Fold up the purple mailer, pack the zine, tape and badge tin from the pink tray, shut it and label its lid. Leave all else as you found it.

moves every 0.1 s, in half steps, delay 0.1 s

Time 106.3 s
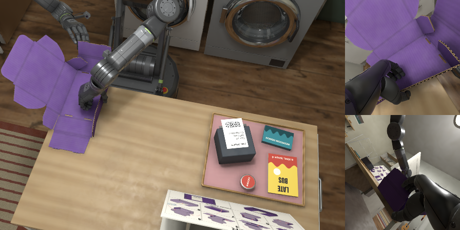C562 R418781474527543414548416474075t515502625i521591626m504592625r488592621l472593608e340725535 L438787415523597500597477492042t515482624i521425625m504425626r488425622l472423609e498720468

R486496471472506527500r499502500 Lm500498500
R486498471472506527500e510506485
R485496465471506524500e514506480 Lt500500501
R483498454469506520500
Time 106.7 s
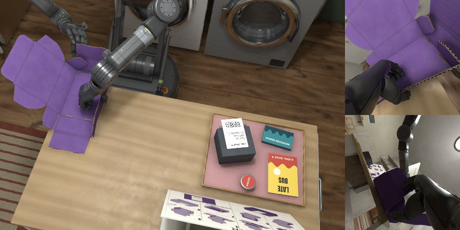C562 R414780468516528405562423488075t515502625i521591626m504592625r488593621l472593608e341727534 L438787415523597500597477493043t515482624i521425625m504424625r488425622l472423609e498720468

R481498443465504515500
R484500435463502511500 Lt500499500
R495494443473502511500r500499501
R510486464494506513500r500498500 Lm499500500
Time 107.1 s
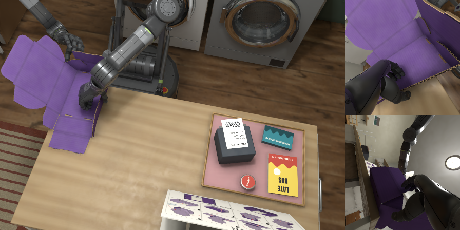C562 R411779456512505401570428505075t515502625i521591626m504592625r487594621l472593608e346730528 L438787415523597500597477492043t515483625i521424625m504424625r488425622l472423609e498720468

R522480479510512514500 Lt500498499
R528482483517518511500
R530484482519522508500t500503500m500499500r500496500l500496501
R531488480521522505500t500508500i501497500m500497500r500495500
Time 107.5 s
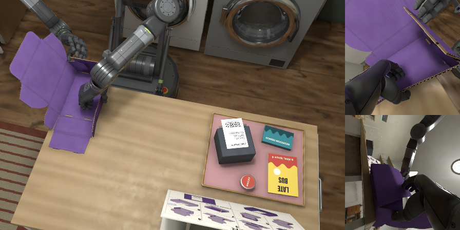C562 R415776452503510401575434495076t515501624i520592625m504592625r487592621l472593608e347729527 L438787415523597500597477493042t515481624i521425625m503424625r488425622l472423609e498720468

R525492478524522507500t500513500i501494500m500496500l500497501 Li501485501m501500500
R518500481530520509500t500510500m500498500e499496494
R511506483533518513500i501495500m500497500r500496500l500496500e497490491
R509508484536516515500t501505500m500497500r500495500l500495500 Lt501500500
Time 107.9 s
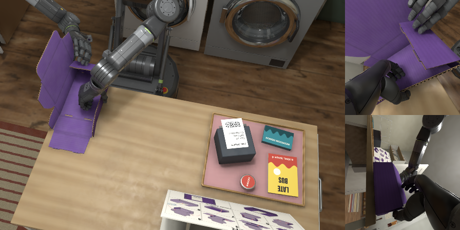C562 R418775449487527405576441473066t514507624i520588625m504588625r487587621l473589609e347729527 L438787415523597500597477493042t515481624i521425626m504424625r488425622l472423609e498720468

R509510484535512517500t501503500i501498500m500498500
R508512488538508516500t501501500i500499500
R508514491538506516500t502500500i500501500
R507514493536506518500
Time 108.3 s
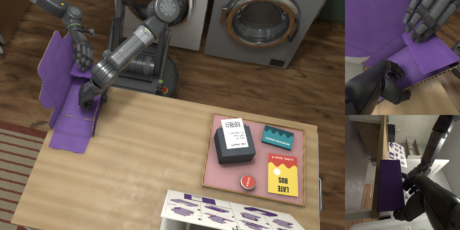C562 R418778447475546415579459455064t513507624i520587625m504586625r487582621l472584609e346727524 L438787415523597500597477493042t515482624i521425626m504424625r488425622l472423609e498720468

R506512495529504515500t502500500m500501500 Lt500500501
R504508498517500507500
Rt501500500
hold
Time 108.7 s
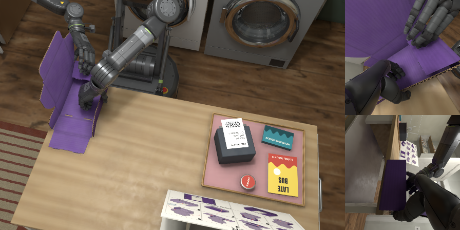C562 R419780446469557423581473448066t514506624i520588625m504587625r487582622l472584609e347723520 L438787415523597500597477493043t515482625i521425626m504424625r488425622l472423609e498720468

Lt499499500
R502502504503502499500
R500506517507512493500t501499500i501502500m500502500r500503500l500503500 Lt499499499
R501508530513522485500t501496500i501504500m500505500r500509500l500508499e505512503 Li500484500
R502510536519528479500t501494500i502504500m500507500r500512500l500509498 Lt500499499
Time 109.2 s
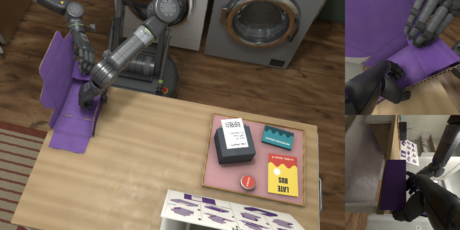C562 R419780448468559425579472445068t514506624i519590625m504587625r487583622l472585609e347724520 L438787415523597500597477493043t515482625i521425626m504424625r488425622l472423609e498720468

R505508532520528478500i502501501l501505499 Lt500499500
R507506522520528478500t500497500l500502499
R512504511520526478500l500502499 Lm500501500
R514502505522526479500i503493501
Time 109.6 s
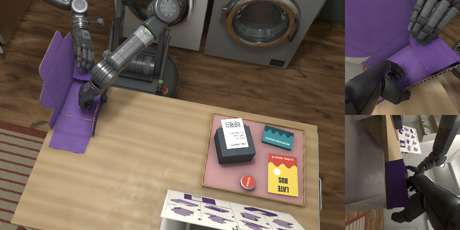C562 R419782453465572440561470427082t515500624i519600624m504594625r487594622l473594607e349727521 L438787415523597500597477492042t515481624i521425625m504424625r488425622l472423609e498720468

R516502501523526477500i503492501
R517502500521526476500i504492501 Lt501500500i499485500
R520502499517526475500i503493501e523512484
R523502499516528477500i503494501e526514484
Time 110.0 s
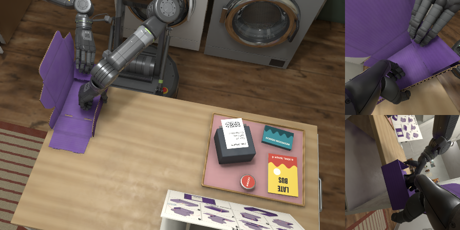C562 R422782454468585458542473413080t515499624i520595625m504594625r487595622l473592608e353730518 L438787415523597500597477492042t515481624i521425625m504425625r488425622l472423609e498720468

R527502496514528476500i503495501e527518485
R527502496515528474500 Lm500499500
R527502496514528473500i502496501
R524500497511528474500i501497501 Li500484501
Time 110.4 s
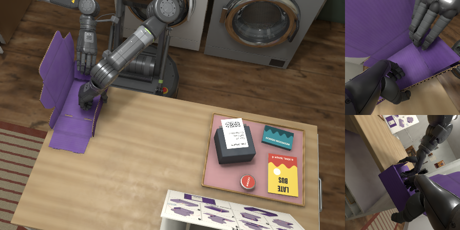C562 R426783454477593472519476405079t515499624i522593625m504594625r487595622l473592608e358733515 L438787415523597500597477492042t515482624i521425625m504425625r488425622l472423609e498720468

R521500497508528471500
R519500496506526470500i500497501
R518502495505524472500
R511502498504516481500 Li500485501
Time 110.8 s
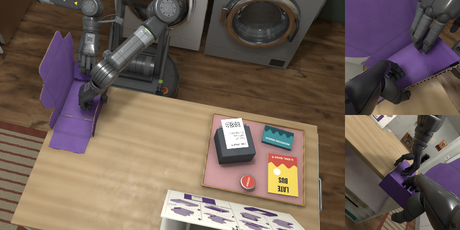C562 R431783453491598481496481402080t515499624i522594626m504594625r487595622l473592608e362737516 L438787415523597500597477492042t515482624i521424625m504424625r488425622l472423609e498720468

Ri500497500
R500500500 Lt499500500
Ri499497500
hold
R500500500502500501500t500507500i499500500m500494500r500494500l499493501
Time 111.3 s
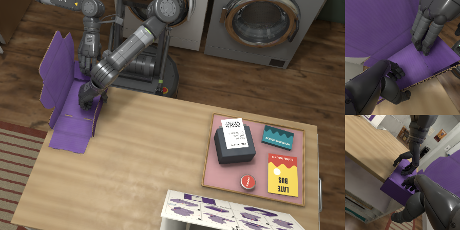C562 R433783453498598483488483402080t515499624i522594626m504594625r487595622l473592608e363739516 L438787415523597500597477492042t515482624i521425625m504424625r488425622l472423609e498720468

R497502498504502501500t500513500i500501500m500488500r500489500l499488501
R495502497506502499500t500513500m500500501r500488500l499489500
R492502497506502499500t500512500m500502500r500501500l500494499
R491502496506502499500t500511500r500503500e496490495
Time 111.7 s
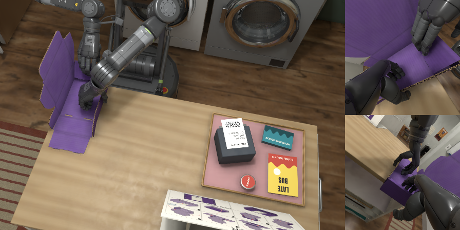C562 R433783453498599485487485402067t515510624i521595626m504590625r487587622l473580610e364739516 L438787415523597500597477492042t515482624i521425625m504424625r488425622l472423609e498720468

R491502496506504499500t500499500m500499500r500501500l500501501
R492502497506504499500t500502500i500496501m500496500r500499500l500511499
R494502498508502498500l500511499
R493502495t500504500i500495500m500495500l500506499
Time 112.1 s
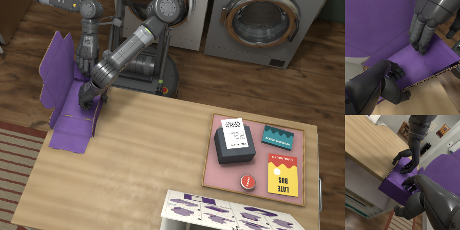C562 R431783452499599488485488402063t515516624i521595626m504593625r487590621l472583610e363737515 L438787415523597500597477492042t515482624i521425625m504424625r488425622l472423609e498720468

R492502494506502499500r500499500
R492502497506504499500t500503500i499496500m500496500r500499500
R492502497507504500500t500503499i499496500m500496500r500499500l500499500
R493502495507502500500m499496500r500499500l500499500
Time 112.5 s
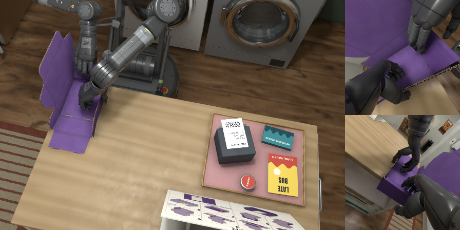C562 R430783451499600492484492402055t515520624i521591626m505590625r487589621l473589609e363737515 L438787415523597500597477492042t515482624i521425625m504424625r488425622l472423609e498720468

R493500495506502499500t500502500i500497500m499496500r500499500l500499500
R495500497504502498500t500502500i500497500m500496500r500499500l500499500
Ri500497500m500496500r500499500
Rt500502500i500497500m500496500r500499500l500499500
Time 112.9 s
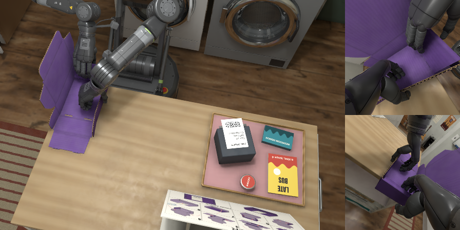C562 R429784451500600496483496402050t515523624i521588626m504587625r487588621l473587609e363736514 L438787415523597500597477492042t515482624i521425625m504424625r488425622l472423609e498720468

Rt500502500i500497500r500499500
Ri500497500m500496500r500499500l500499500
Rt500502500i500497500r500499500
Ri500497500m500496500r500499500l500499500
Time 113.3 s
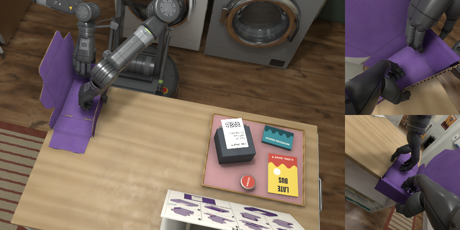C562 R429784451500600496483496402046t515525624i521586626m504585625r488586621l473586609e363736514 L438787415523597500597477492042t515482624i521425625m504424625r488425622l472423609e498720468

Ri500497500r500499500
Rt500502500i500497500m499496500r500499500l499499500
Ri500497500m499496500r500499500 Lt501500500
Ri500497500m500495500r500499500l500499500
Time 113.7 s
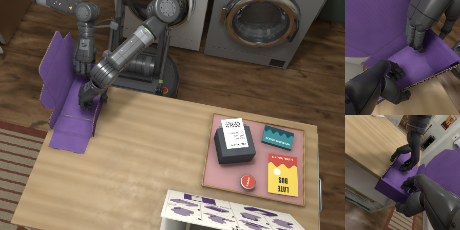C562 R429784451500600496482496402042t516527624i521585626m504584626r488585621l473585609e363736514 L438787415523597500597477492042t515482624i521425625m504424625r488425622l472423609e498720468

Rt500501500i500496500r500499500l500499500
Rt500501499m500495499l500499500 Li500485500
R501502503t500502499r500499500l500499500
R501506506506500499500i500497500l500499500
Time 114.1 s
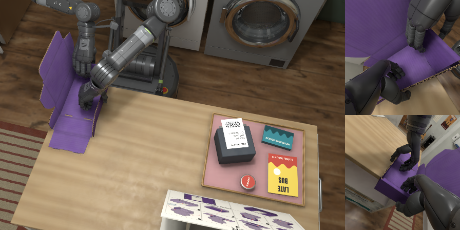C562 R429784451500600496482496402039t516529623i521583626m504582625r488584621l473583609e363736514 L438787415523597500597477492043t515482624i521425625m504424625r488425622l472423609e498720468

R502514508508500498500r500499500l500499500
R502516508510500500500l500499500
R502518508508500498500m500497500r500499500l500499500
R501510503l500499500
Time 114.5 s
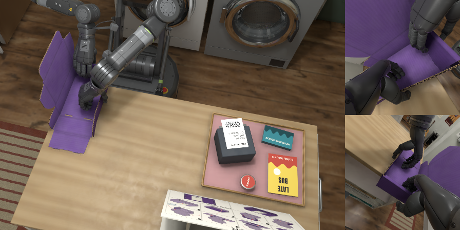C562 R429786452500600501482501402036t516530623i521581626m504580625r488583621l473582609e363737514 L438787415523597500597477492043t515482624i521424625m504424625r488425622l472423609e498720468

R501504498498500499500t500502500i500498500m500497500r500499500l500499500
R499500497494500501500t500503500i500497500r500499500l500499500
R499498497493500503500t500504500i500496500m500496500r500499500l500499500 Lt500499500i500486501
R499496494493500503500t500505499i500495499m500496500r500498500l500498500
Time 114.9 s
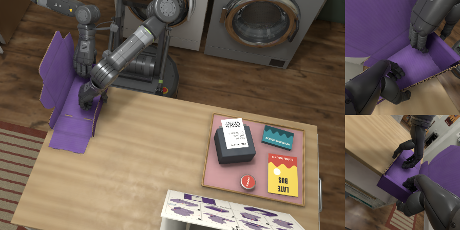C562 R429787452500600499482500402033t516532623i521580626m504579625r488582622l473581609e363737515 L438787415523597500597477492043t515482624i521425625m504425625r488425622l472423609e498720468

R499496494493500500500t500506498i500494499m500495499 Lm499500501
R499496494493500500500t500506498i500494499m500495499r500498500l500498500
R499496494493500500500t500506499i500495500m500495500r500498500 Lt499500500
Rt500507499i499495500m500496500r500498500l500498500
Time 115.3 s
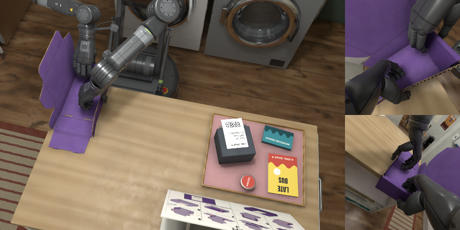C562 R429786451499600495482495402025t516536622i521575625m504575625r488580622l473579609e363737515 L438787415523597500597477492042t515482624i521425625m504425625r488425622l472423609e498720468

R499498497497500501500t501510497i500495500m500496500r500498500
R499502497t501513495i500494499m500496499r500498500l500498500
R499506497t502515495i500494499m500495499r500497500
Rt502515495i500494499l500498500
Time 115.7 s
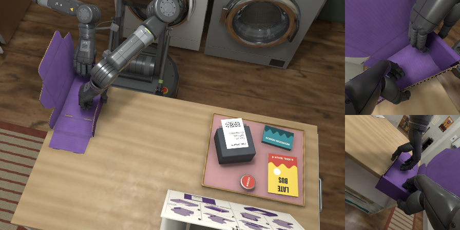C562 R429787451499600493483493402021t515537622i521572625m504572625r488578622l473577609e363738516 L438787415523597500597477492042t514482624i521425625m503425625r488425622l472423609e498720468

Rt502516495r500497500 Li500486501m501500500
Rt502517494i500493499m500495499r500497500l499498500 Lt501499500
Rt502518493i499492498r500497499
Rt503519492m500494499r500497499l500498500
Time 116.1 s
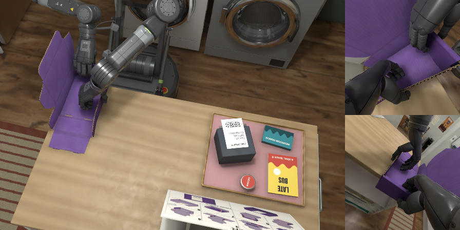C562 R429787451499600493483493402020t515537622i521572625m504572625r488574621l472575609e363738516 L438787415523597500597477493042t515482624i521424625m504425626r488425622l472423609e498720468

Rt503520492i500491498r500497500l500498500 Li501486501
Rt503521491l500498500
Rt503522490i500490498m501494498r500498500l500498500
Rt503523490r500497500
Rt503524489i500489497m500493498l500498500
Rm500493498
Rt504525488i500488497r500496499l500498500 Lt501500500
Rt504526487 Lt500501500
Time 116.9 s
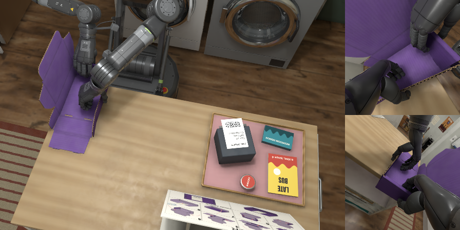C562 R429787451499600493483493402019t515538622i521571625m504572625r488571622l473571609e363738516 L438787415523597500597477493042t515481624i521424626m504425626r488425622l472423609e498720468

Rt504527487i499487497m500492498
hold
Rt503521491i500490498m500494499r500497500
R497500493503500499500t501507498i500497500m500498500r500499500
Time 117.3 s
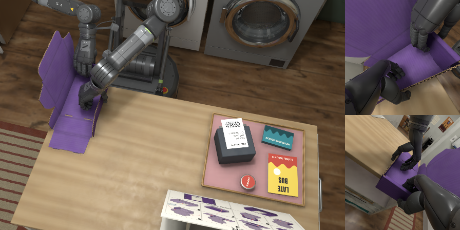C562 R429787451499600493483493402018t515538622i521571625m503571625r488570621l473570609e363738516 L438787415523597500597477493043t515482624i521424626m504425626r488425622l472423609e498720468

R498498492506500499500t500499500i500501500m500501500r500501500l500501500 Lt500499500
R497496491506502499500t500499500i500502500m500502500r500502500l500502500
R498496492504502501500t500499500i500503500m500503500r500503500l500503500 Li501486501
Rt500501499
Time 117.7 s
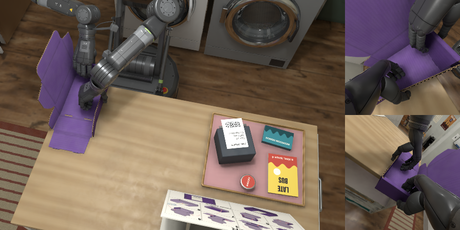C562 R429786450500600496482496402025t515533623i521573625m503573625r488572621l473571609e363737515 L438787415523597500597477493042t515482624i521425626m504425626r488425622l472423609e498720468

R499498497
Rt500504499
Rt500505499 Li500486500
Rt501505498m501500499r500498500 Lt499500500
Rt501506498i501500500
hold
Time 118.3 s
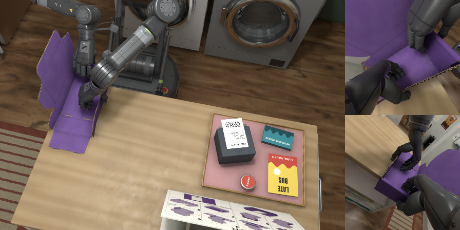C562 R429786450499600496482496402028t515532623i521575625m504575625r488573622l473573609e364737514 L438787415523597500597477493042t515482624i521425625m504425625r488425622l472423609e498720468

R500500500503500499500t501508498i500495500m500497500
R500504500507500497500t502520493i499488498m500494499r500497499
R500506500509500497500t503529487i499482496m500491498r500495499e498494492 Lm499499500
R500508500508500498500i499485496 Lt500499500
R500506500506500499500t503527488i499485496m500493499l500498500
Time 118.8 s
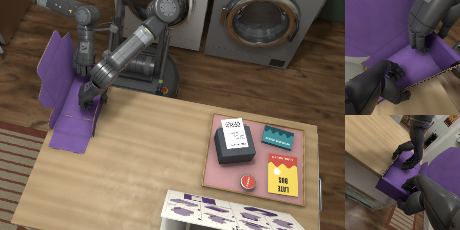C562 R429787450501600500482500402020t515536622i521570625m504571624r488570621l473573609e363737514 L438787415523597500597477493042t515482624i521425625m504425625r488425622l472423609e498720468

R500504500502500501500r500497500
R498504499497500501500t504526488 Lm501500500
R498502499494500501500
R498502499494500501500r501496499
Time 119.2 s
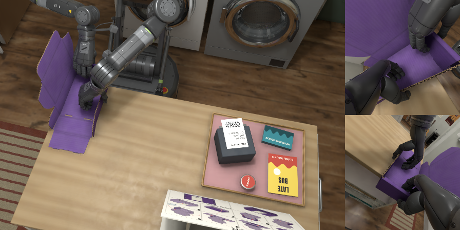C562 R429786450500600500482501402018t515536622i520570624m504570624r487569621l473571609e363736513 L438787415523597500597477493042t515482624i521424625m504424625r488425622l472423609e498721468

R498500499493500503500 Lt501500500
R499498497492500502500
R498496496492500502500t504527488i500485496m500493498l500499500
Rl500498500
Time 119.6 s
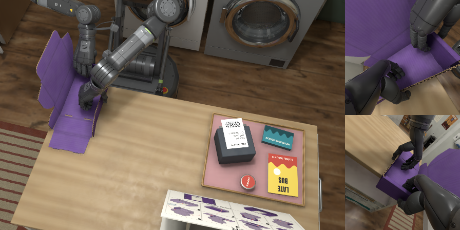C562 R429787451499600496483496402015t515538622i520568624m504568624r488568621l473571609e363737515 L438787415523597500597477493042t515482624i521424625m504424625r488425622l472423609e498721468

Ri500487496r500497500 Li501487501
R500498493
R500500493r500497500
R500502493r500497499
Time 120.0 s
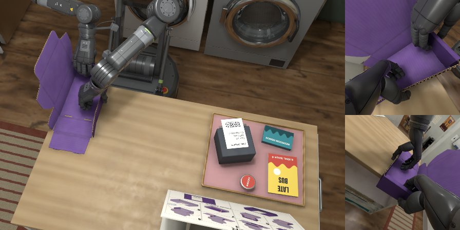C562 R429787451499600494483494402010t515541622i521565624m504566624r488566621l473569609e363737515 L438787415523597500597477493042t515482624i521424625m504424625r488425622l472423609e498720468

Rt504523489r500497499
L504518505501500496500i502488501
hold
hold
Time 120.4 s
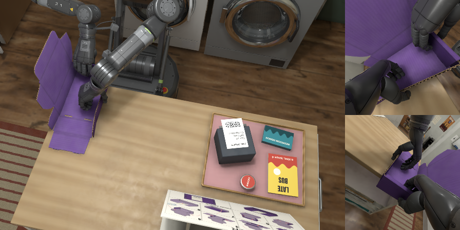C562 R429787451499600494483494402009t515541622i521564624m504565623r488564621l473569609e363738515 L438787415523597500597477493042t515482624i521424626m504424625r488425622l472423609e498720468

Rt504521490i500492497m500498499
Rt503519492i500493498m500499499 Lt499500500
Rt503517493i500494499m500499500
Rt503516494i499495499r500499500 Li502489501
R500502493t503515494m500499500
Rt503514495i500496499 Li502489500
Rt503513495i500497499m500501500
Rt503512495
Li502489501
Lt500499500m499500500
L505494506t500504500i502485501m499495500r500495500l500496500
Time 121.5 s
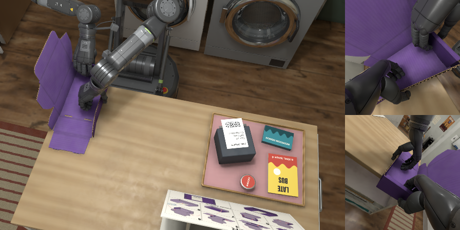C562 R429787451499600494483494402010t515540622i520564624m504566624r488564621l473569609e363738515 L438787415523597499597477493043t515482624i521424625m504425625r488425622l472423609e498721468

L505450506t501505500i502484501
Rt502513496i500495499m500498500l500498500 L507416507501502506500i501488500e554480481
Rt501510497i500492498 L513402513500502517500t500501500i499505500m501500500
R501500498 L525422524502502528500i498511500m500501500l500499500
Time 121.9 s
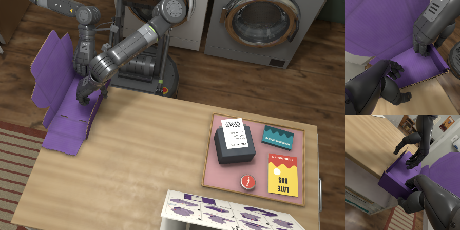C562 R428787449499600494483494402009t516542621i521566624m504566624r488565621l473568609e363737515 L439777416521598500597479492057t515486624i523409626m504420625r488420622l472419609e504719466

R501502491i500491498m500497499r500498499l500498500 L529452532505504535500i499510500m500501500
R502502479500502500500 L532478531506504538500i499505499
R500502471 L530492530505506539500
R501502467t500511496r500499500 L528498529505506539500i500501500
